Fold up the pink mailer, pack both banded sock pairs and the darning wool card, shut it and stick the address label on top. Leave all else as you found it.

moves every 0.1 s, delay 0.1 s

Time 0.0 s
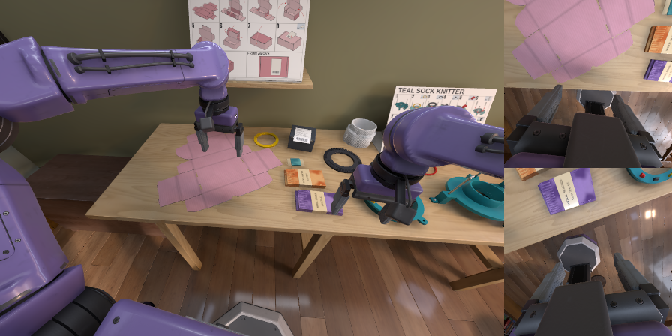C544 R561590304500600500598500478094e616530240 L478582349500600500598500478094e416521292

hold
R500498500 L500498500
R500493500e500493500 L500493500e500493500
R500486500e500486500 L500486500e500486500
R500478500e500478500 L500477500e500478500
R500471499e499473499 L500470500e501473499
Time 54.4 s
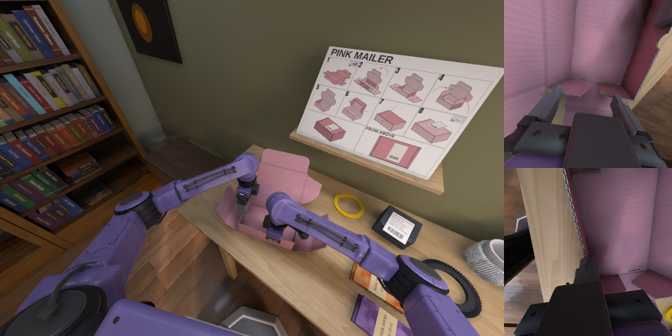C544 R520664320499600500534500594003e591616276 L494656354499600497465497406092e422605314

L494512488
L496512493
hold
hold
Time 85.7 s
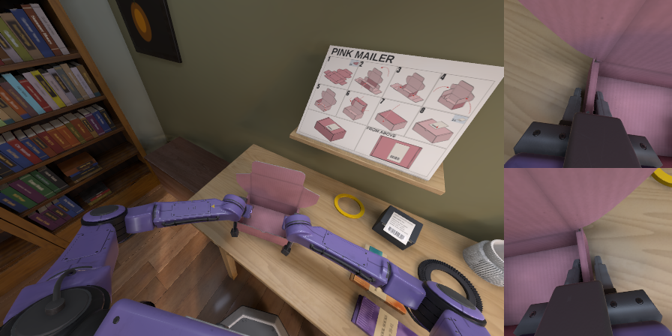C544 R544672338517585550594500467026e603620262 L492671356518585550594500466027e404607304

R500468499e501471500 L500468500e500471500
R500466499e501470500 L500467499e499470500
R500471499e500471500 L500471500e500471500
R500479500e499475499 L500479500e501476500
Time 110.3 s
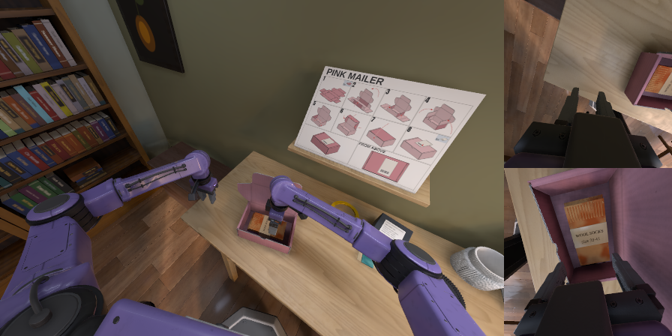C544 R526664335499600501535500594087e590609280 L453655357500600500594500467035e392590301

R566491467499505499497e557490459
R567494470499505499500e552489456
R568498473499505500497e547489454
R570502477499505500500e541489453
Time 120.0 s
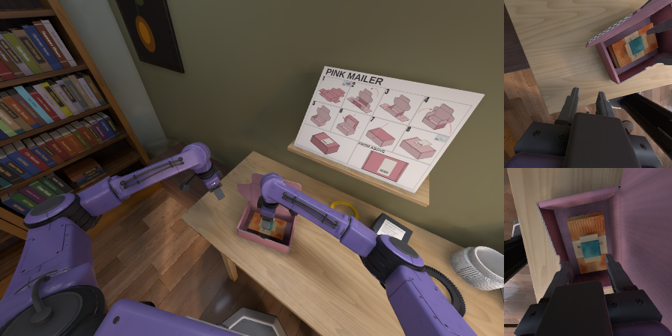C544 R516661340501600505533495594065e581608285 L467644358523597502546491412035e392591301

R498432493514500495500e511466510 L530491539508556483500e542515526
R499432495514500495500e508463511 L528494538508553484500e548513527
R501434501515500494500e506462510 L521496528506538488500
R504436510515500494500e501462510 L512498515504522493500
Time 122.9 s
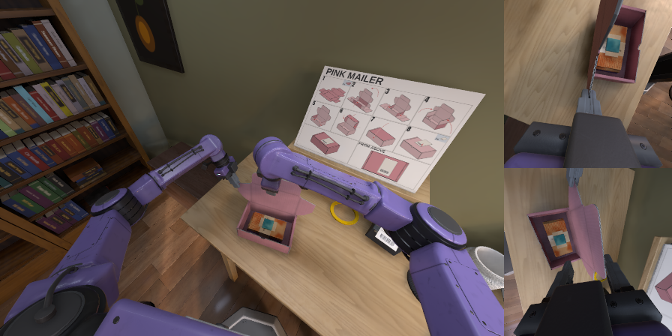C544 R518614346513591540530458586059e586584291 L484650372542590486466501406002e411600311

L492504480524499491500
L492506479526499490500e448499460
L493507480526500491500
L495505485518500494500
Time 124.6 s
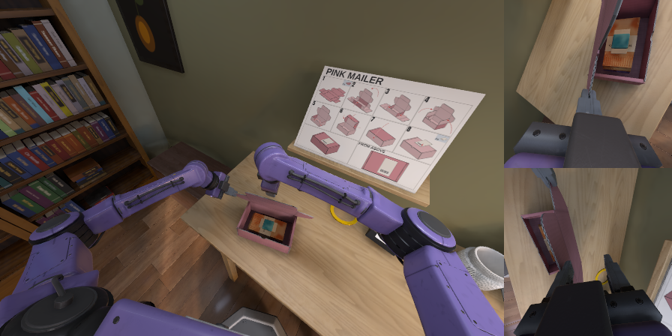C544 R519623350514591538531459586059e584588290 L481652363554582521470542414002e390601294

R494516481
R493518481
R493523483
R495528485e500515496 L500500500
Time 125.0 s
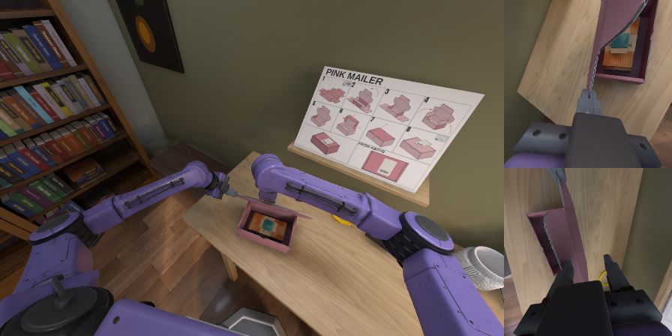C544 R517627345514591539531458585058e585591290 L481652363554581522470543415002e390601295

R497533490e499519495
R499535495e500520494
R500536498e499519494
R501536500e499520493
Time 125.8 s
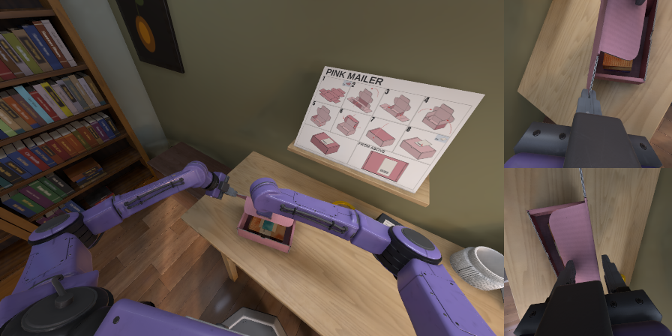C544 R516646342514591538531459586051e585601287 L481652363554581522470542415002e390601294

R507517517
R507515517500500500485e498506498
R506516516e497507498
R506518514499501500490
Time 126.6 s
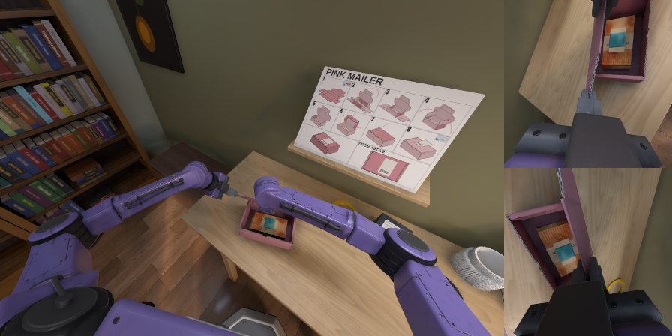C544 R519652350515591539530459586010e584603286 L481652363555581522470544415002e389601294

hold
hold
hold
hold
hold
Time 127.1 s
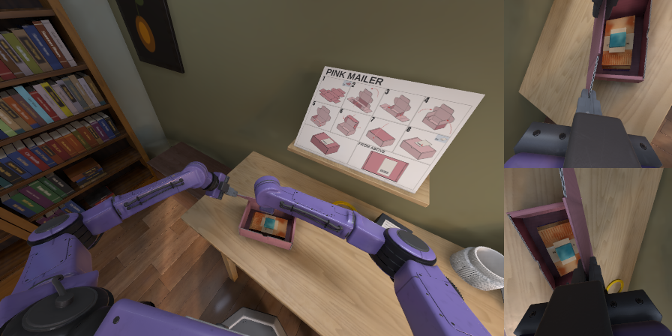C544 R519652350514591538529459586009e584603286 L481652363555581522470544415002e389601294

R499502497501502501520
R498500492501502501538
R496495487
R494488484501501501515e503500499
R493480481
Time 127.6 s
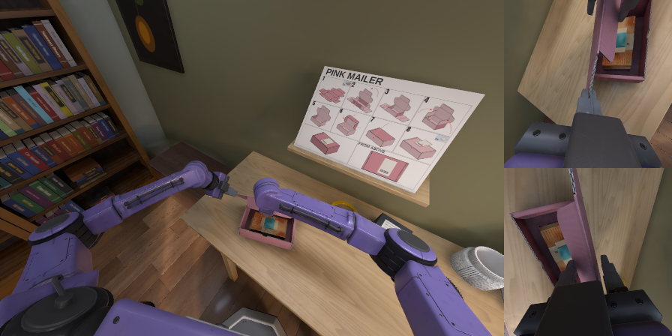C544 R518652347514591538530459586047e584603286 L481652363554581522471542414002e389601294

R494474480500501500496
R504464483
R517458485500500500491e520481499
R539460486e537482489
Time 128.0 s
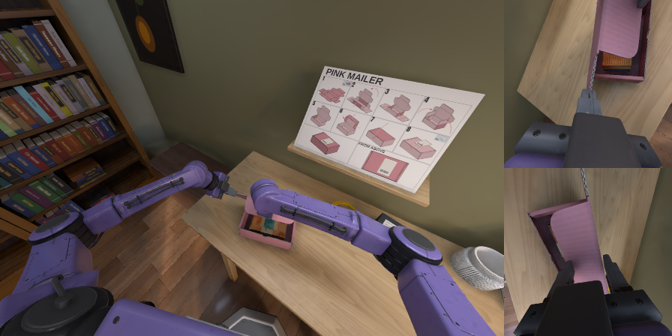C544 R517645341514591539531459585056e586601286 L481652363554581522471542414002e389601294

R557467486499500500492e551487477 L500501501
R569476488499500502500e558491466 L502500504496501502500
R572486490498499505500e558497457 L503498509491501504500
R569501496495496516500e559508442 L505497513486501506500
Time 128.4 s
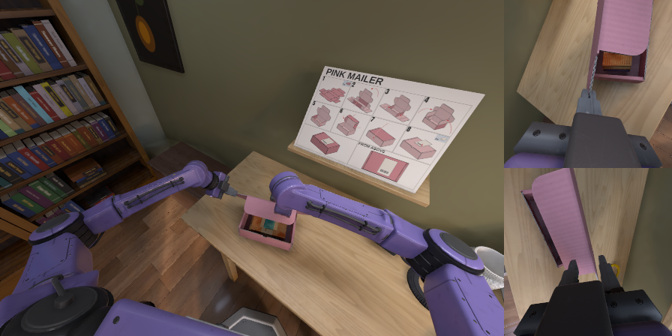C544 R532633337513591539531459586040e600596281 L481652363554581520470541414002e390601295

R566514503492494528496e555515432 L506497515483500507500
R564523509490491537500e546517430 L506498515482500508500
R560524512491491539500e535510439 L506498514483500507500
R545516510495494529500 L505499510488500506500
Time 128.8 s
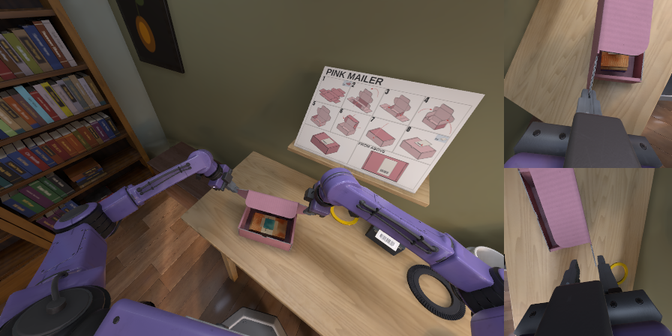C544 R552636337488594531535475590036e617600262 L482650367550587505468524408002e398601303

R526508507499497517500 L503500506
hold
hold
hold
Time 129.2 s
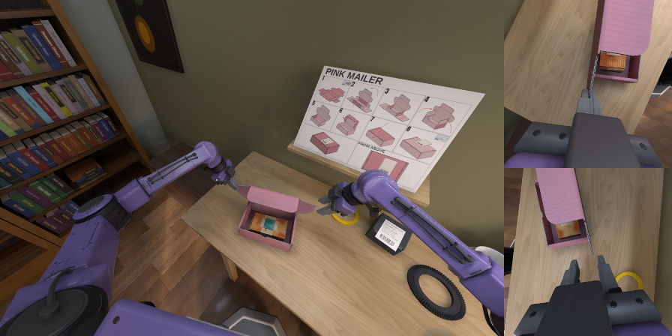C544 R563640339463589526534487593036e622601251 L483650370546589496467513407002e404600307

R501500500
R501502502
R499510508500499500500
R496518514500498500500
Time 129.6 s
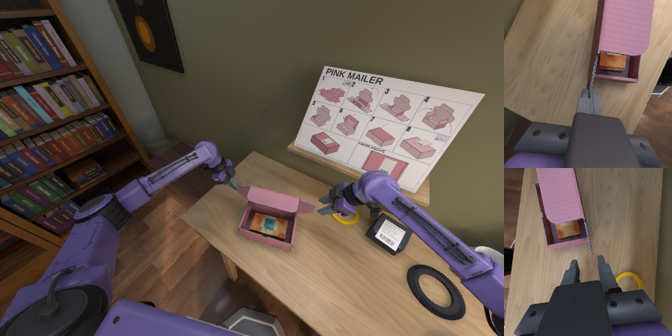C544 R564640339463589526534487593036e623601251 L483650370546589495467513407002e404600308

R493525516500498500500
R491526513
R493521508
R495514504500500500474
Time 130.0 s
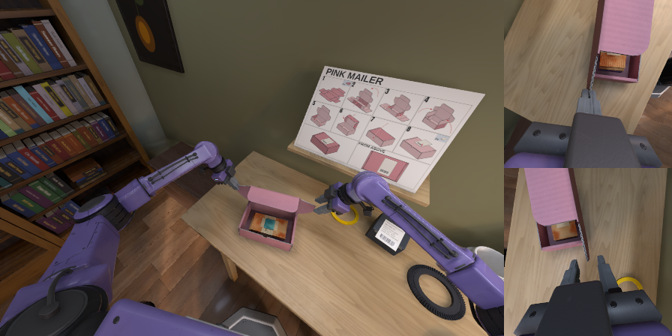C544 R562647344462589525532487594036e620603255 L483650370546589495467512407002e404600307

R497507502
hold
hold
R500500500500500500490
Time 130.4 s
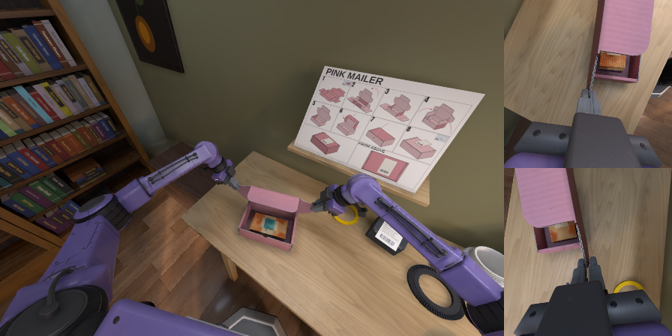C544 R561650345462589525532488594010e619605256 L483650370546589496467513407002e405600308

R500500500
R500500499500501500500 L499501499500498501500
R498500496501509501500e502503493 L499501495500488500500
R496501491501519502500e506503485 L499502490500476498500
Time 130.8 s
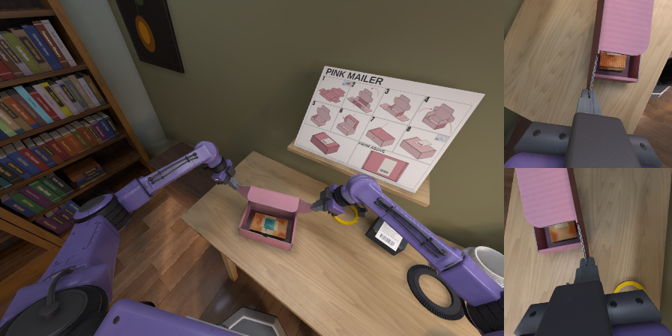C544 R561650345462589525532488594002e619605256 L483650370546589496467513406002e404600307

R491502485502533504500e509503479 L499503483499463497500
R486503481502544505500e508504478 L500504476498453496500
R480503479502553507500e503508484 L504504471497446494500
R476503480501558508500e493515496 L508504469497442493500
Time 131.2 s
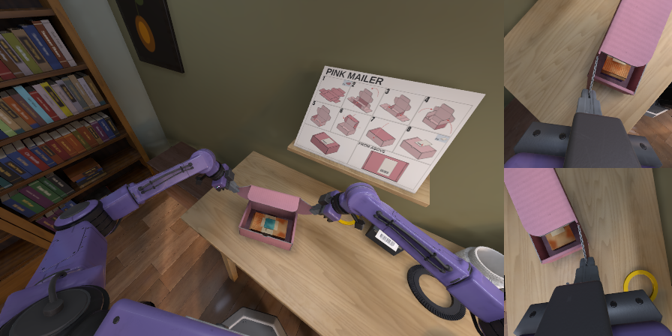C544 R559651341469587537559487580002e621606250 L483650366548587512501513401002e396600301

R472503485502560508500e482524510 L514503470497440492500
R470503489502561508500e469532522 L518503473497440492500
R470503494504558508500e459536527 L521504477499442491500e520524506
R471504496507553507500e452538527 L521504480501447490500e528530508
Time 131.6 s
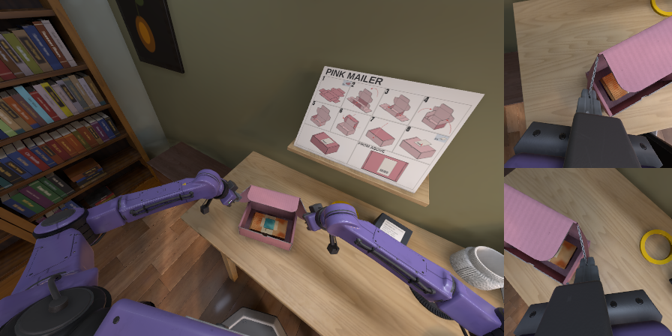C544 R551652336492585553596492527002e617612251 L486651357537585538562508422002e391600297

R474506497510544506500e454535519 L519506483505456490500e528532505
R478508496513535504500e459531510 L515508485509465489500
R484511494517523501500 L509512486514477489500
R488514490520513498500 L503515486518486490500
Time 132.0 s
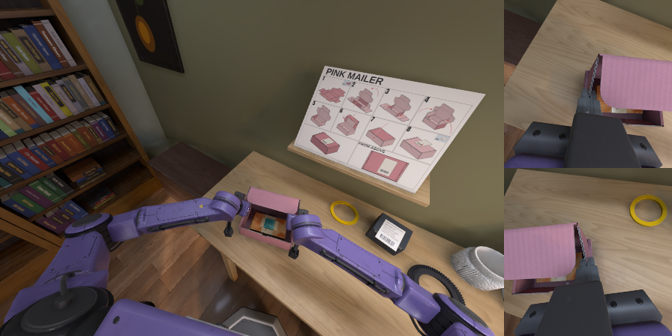C544 R543654334517579558597499474002e603623257 L492653350521579557594501465002e399610298

R492516488521506495500e499506493 L499516487520494491500
R495516488521502494500e504499497 L500516487520498492500e494500495
R497514491517500495500e505496501 L505513487516501494500e502478519
R499511494513499495500e505494503 L502511491513502496500e511453541
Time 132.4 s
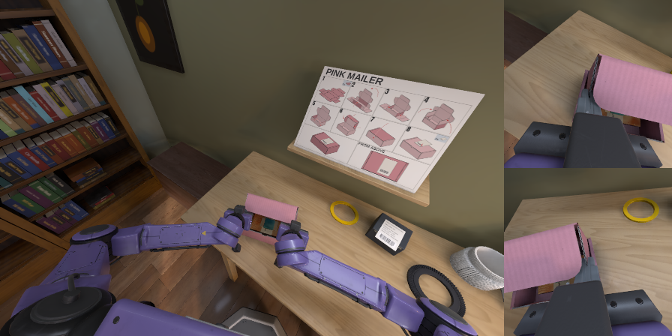C544 R540658331527564572593503463002e601627255 L493658346521563575597497476002e399614294

R499508497508498497500 L497508497508502499500e513449541
L494504500e508460528
R498502499 L494502502
L496500501
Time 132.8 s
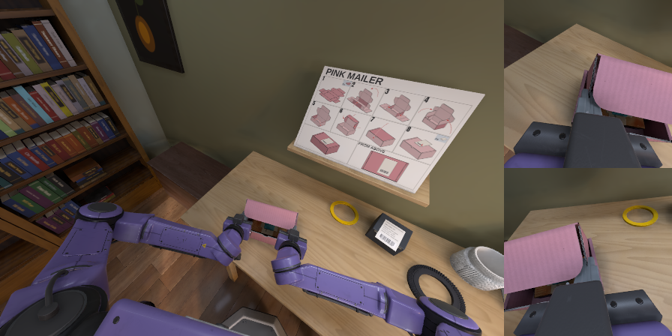C544 R539661329528554579593503464002e602625256 L493661344524553581596496474002e401602305

hold
hold
hold
hold
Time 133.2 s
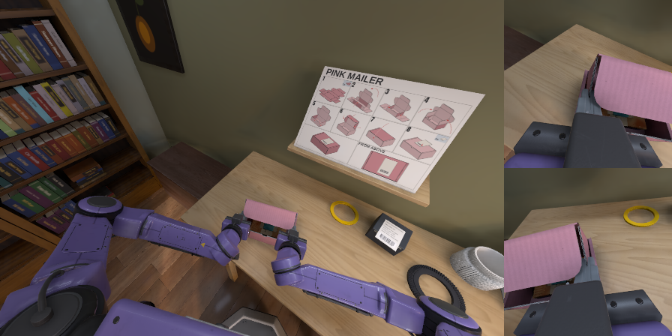C544 R539661329528554580594503465002e602625256 L492661344524553581596497473002e402599306

hold
R500500500501500500512
hold
hold
hold
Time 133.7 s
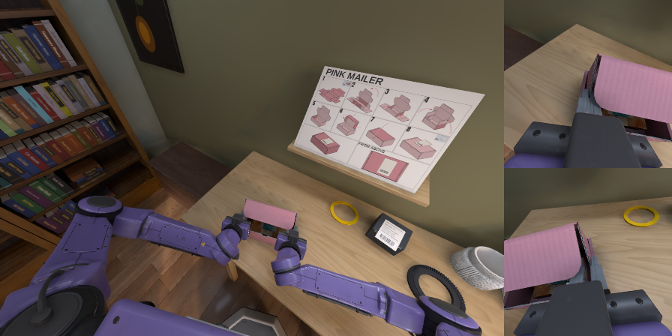C544 R539662329528553580594503465014e602625256 L492661344524553581596497474002e402599306

R500499499
R496493490e501498502
R493485478499500500511e502496503
R501481474485500504500e512489502
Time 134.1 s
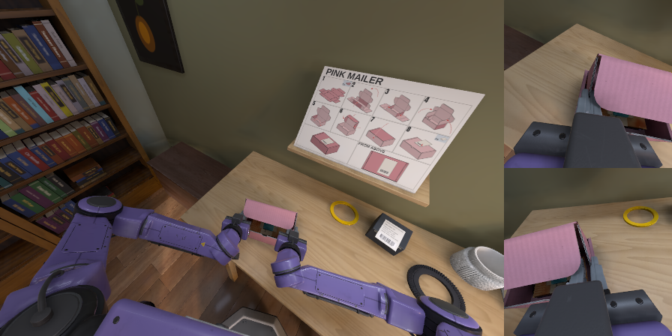C544 R539661328528553580594503465014e602625256 L492661344524553581596497474002e402599306

R514480476468498508524e521481499
R517472486457486507500e528470502
R511460495455471504512e527461511
R502449501457459501500e519457522
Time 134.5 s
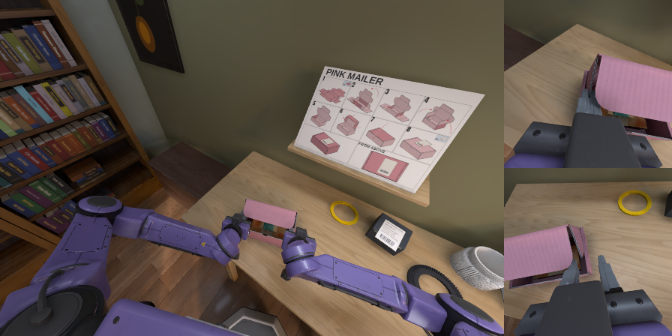C544 R542654321520577560596498471049e607620256 L492661345523553581597497474002e402599306

R495444505459452500507e507456533
R487449509463449500500e493462539
R481459515466446500500e479470544
R473475523472443501500e465483545
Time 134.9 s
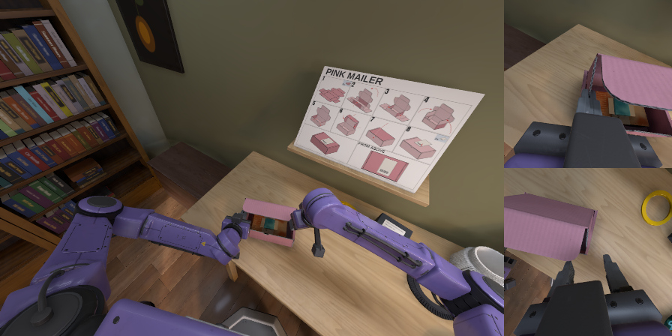C544 R541639323499597525597495523057e611607265 L492661345523553581597497475002e402599306

R467492529477441501500e451494545
R462506533481439502500e440502542
R460516534484440502500e436498539
R465529529488452502500e441502529
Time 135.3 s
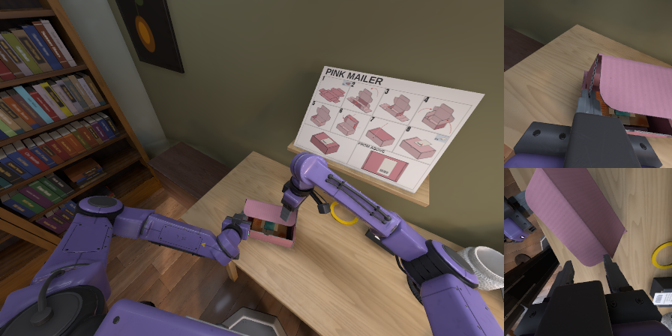C544 R531636332492600495563509577057e598603279 L492661344523553582597498474002e402599306

R472540521493469501500e452510516
R482536512497484501500e469514505
R491524505e484512500
hold
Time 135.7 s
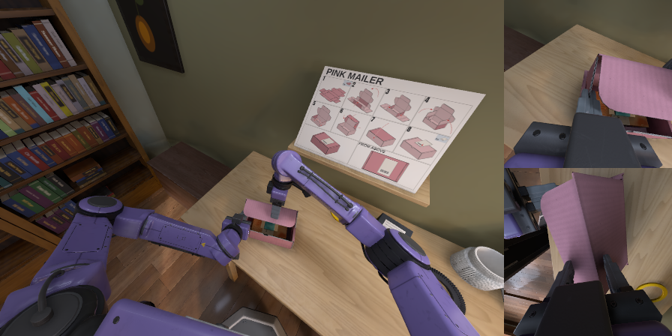C544 R522646338495598483532518593057e581604286 L492661344523553581596498474002e402599306

hold
hold
hold
hold
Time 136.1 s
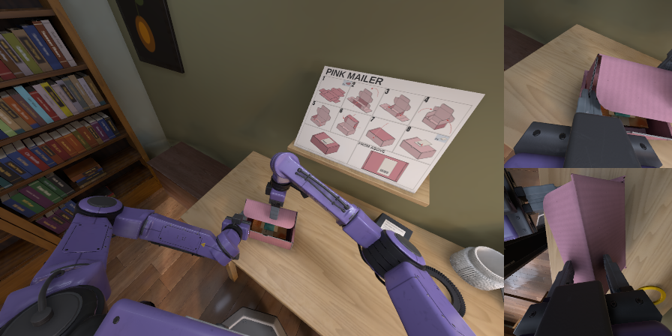C544 R522648339495599484531517594057e580606286 L492661344524553581596497474002e402599306

hold
L500500501500500500512
hold
hold
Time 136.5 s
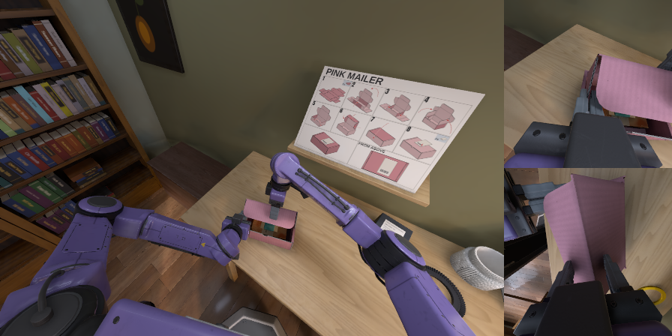C544 R522648339495599484531517594057e580606286 L492661344524553581596498474014e402599306

hold
L500499499
L497493489
L493485477499499500509
L484483478488499503500
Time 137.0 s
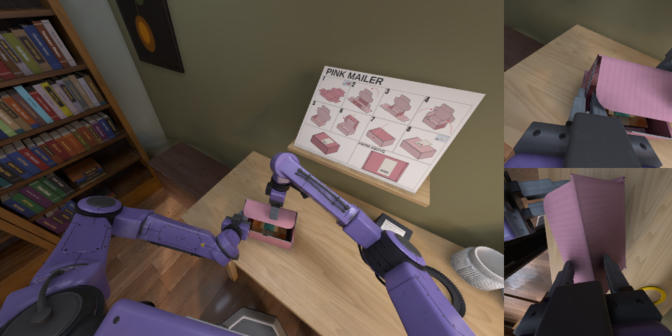C544 R522648339495599484531517594057e580606286 L491660343524553581596497474014e401599306

R500501499500500500497 L474485489475499508513
R500505498505500498500 L465485503466504514500
R499511496512499496500 L461482511464511516506
R498517493518499494500e511520485 L458476516464517516500e470456481
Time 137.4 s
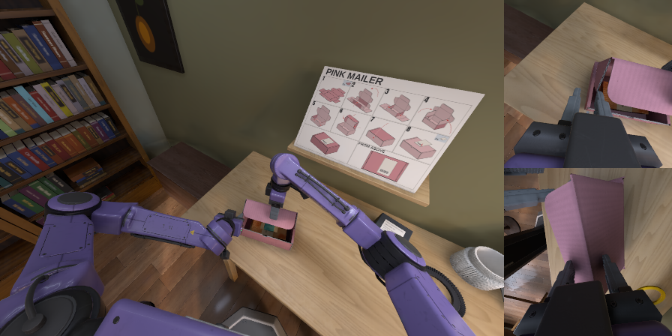C544 R522648339496599486531514594054e580606286 L483656340518574565596501473035e395592303

R498521490521499493500e512525481 L457471519466521515506e477464482
R498522490522499493497e511525480 L457469521466523515500e487472490
R498523492523500493495e510523480 L458468521467524514500e498478499
R499522494523500493500e509520482 L469474516475520510500
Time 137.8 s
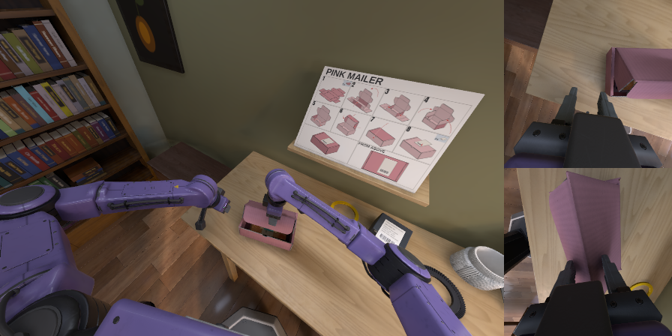C544 R521654336503600509530490595050e584613281 L469648346512595530588504452041e387579298

R499519495522500493500e508517483 L483483510
R498517495520500494500e507514485 L493492504493506502500
R498516494518500494500e505511487
R498515494515500496500e504509489
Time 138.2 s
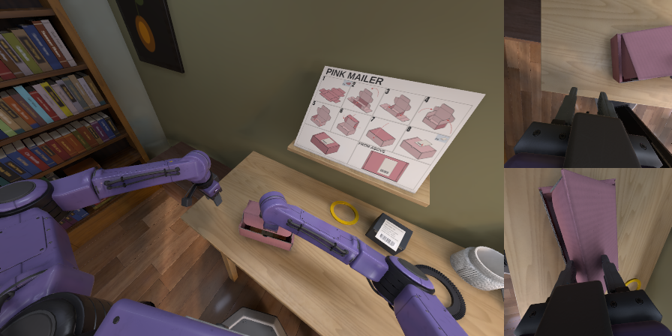C544 R520660334510594532529466590050e586619275 L462643349509599512580500440041e387576299

R498514494511499497497e503508492
R499514495503500499508
R499513494496500501500
R499509496
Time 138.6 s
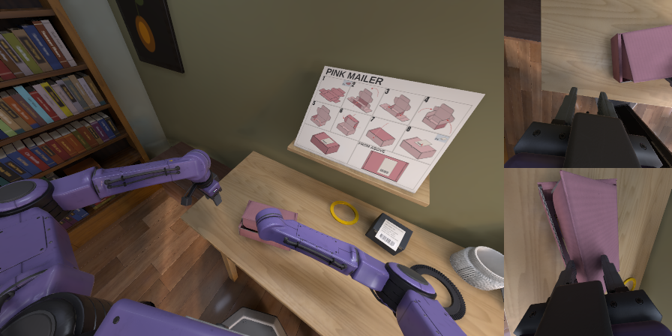C544 R520664333513590542527456586048e588621273 L462642349509599511580500440041e387575299

R500506498495500501500
hold
hold
hold
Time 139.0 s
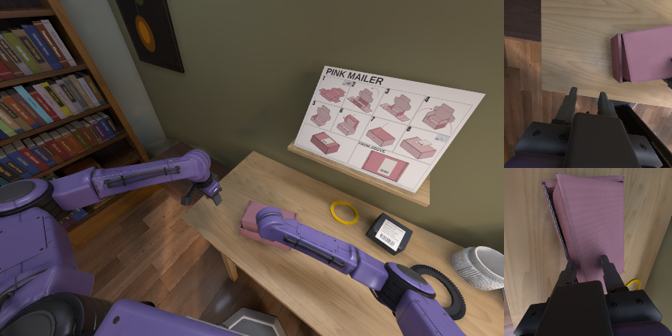C544 R519666332512592538528460587048e587621273 L462642349509599512580500440041e387575299

hold
R501501501500500500500
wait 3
R500501498493501502503
R499501495485501505508e495499503
R498500493475501508500e492496507
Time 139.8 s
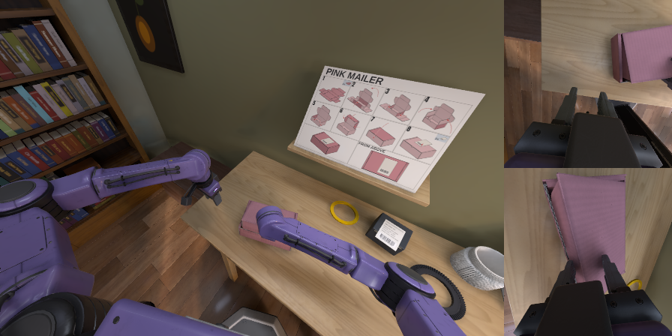C544 R519666331511593535528463589056e587621273 L462642349509599512580500440041e387575299

R498500492468500510504e488494510
R497501492467500511500e487493512
R497504493470500510500e487494511
R498508494478500508500e489497507
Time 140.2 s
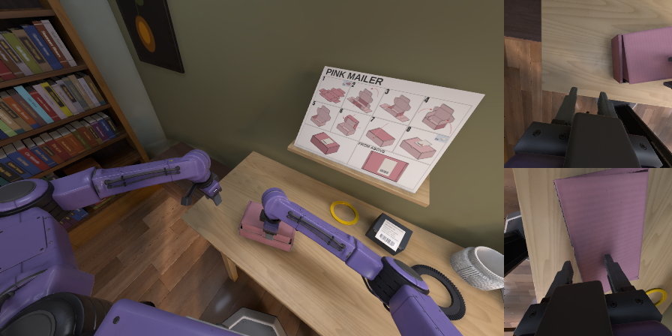C544 R519666329502600504531496595061e584620275 L462642349509599512580500440041e387575299

R499510496486500505500e491500503
R499513497e494503499
R499514498e495505498
R500514498e497505497
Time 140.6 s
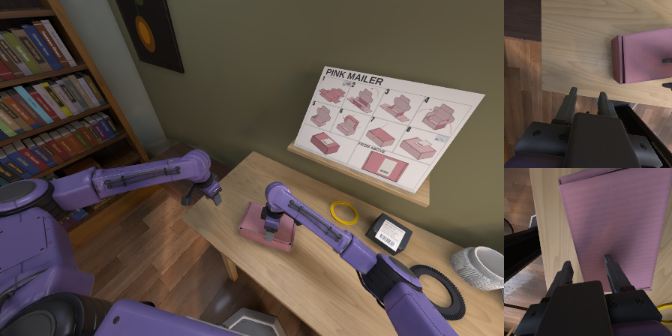C544 R518670328496599488530513594061e581619277 L462643349509599512580500440041e387575299

R500512499499500500500e497505497
R500509499
hold
hold
